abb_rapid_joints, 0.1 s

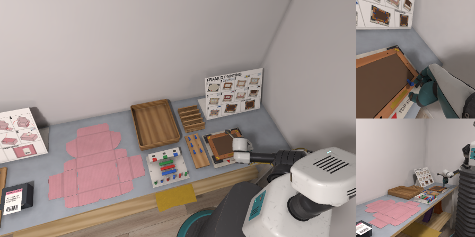R joints -38 39 120 6 -101 135, 148 -458 69, 2 4 -100, -43 -90 -5, 14, tips 15 27 124, 14 69 127, 6 43 74, -10 40 66, -21 39 59. Torso joints 450. Base. Camera 256 311 1292, 22 -53 -82, -89 -46 6
MoveAbsJ [-38.0,38.7,119.6,6.0,-101.2,134.8], vmax, fine, tool0;
g_MoveTo 14.3;
Set_thumb [15.2,27.0,124.4];
Set_index [14.4,69.2,126.9];
Set_middle [5.9,43.5,74.0];
Set_ring [-9.8,40.0,66.1];
Set_little [-21.5,38.8,59.4];
Set_torso [449.6];
Set_base [0.0,0.0,0.0];

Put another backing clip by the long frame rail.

MoveAbsJ [-29.5,34.4,116.9,3.4,-106.3,131.0], vmax, fine, tool0;
g_MoveTo 13.7;
Set_thumb [15.1,27.1,124.3];
Set_index [15.0,67.7,126.0];
Set_middle [5.7,43.5,74.2];
Set_ring [-9.9,40.1,66.2];
Set_little [-21.2,38.9,58.5];
Set_base [-0.1,-0.1,0.0];
